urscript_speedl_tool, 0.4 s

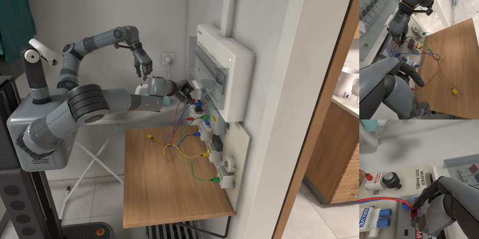R 67 507 1061, 71 69 12, 14 -31 94, 4, tips 16 32 123, 25 60 125, 6 45 63, -14 43 56. L -174 483 1272, 1 100 7, -72 -4 69, 18, tips 16 -22 123, 26 -70 124, 6 -44 75, -13 -41 66. Base. Camera 815, 2 50 87, 100 -3 0

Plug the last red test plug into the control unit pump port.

speedl(in_tool([-0.002, 0.000, 0.002, 0.00, 0.00, 0.00]), a=5) # right
rq_move(255) # right
set_thumb([-0.004, -0.009, 0.004]) # right
set_index([0.000, 0.008, 0.005]) # right
set_middle([0.000, 0.000, 0.000]) # right
set_ring([0.000, 0.000, 0.000]) # right
speedl(in_tool([0.000, 0.000, 0.000, 0.00, 0.00, 0.00]), a=5) # left
rq_move(206) # left
set_thumb([0.000, 0.000, 0.000]) # left
set_index([0.000, 0.000, 0.000]) # left
set_middle([0.000, 0.000, 0.000]) # left
set_ring([0.000, 0.000, 0.000]) # left
set_base([0.000, 0.000, 0.000])
